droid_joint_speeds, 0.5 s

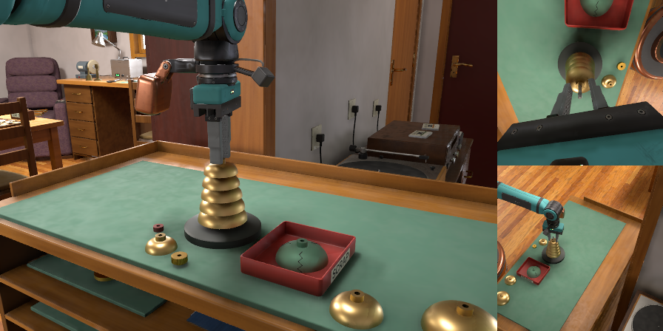R joints -3 7 86 0 86 -100, 734 34 156, 0 0 -100, -98 -22 0, 32. Camera 137 -337 341, 85 45 -28, 47 -89 -1

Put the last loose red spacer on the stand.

[-0.07, -0.03, -0.05, 0.00, 0.08, 0.15, 0.71]
